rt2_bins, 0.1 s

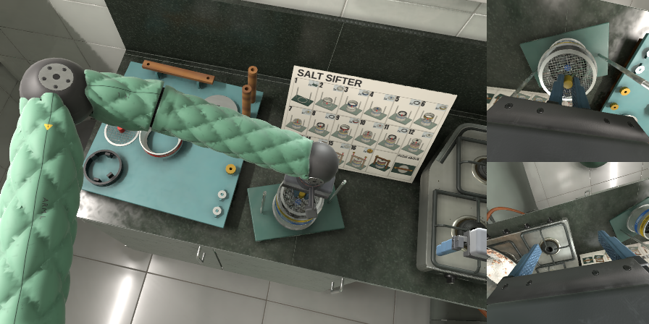R 548 -424 304, 0 0 -100, 0 100 0, 110. L 651 -77 157, 0 0 -100, 5 100 0, 16. Camera 333 3 1088, 37 9 -93, 24 -97 0

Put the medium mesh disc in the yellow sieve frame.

0 128 128 128 128 128 128 0 128 128 120 128 127 129 254
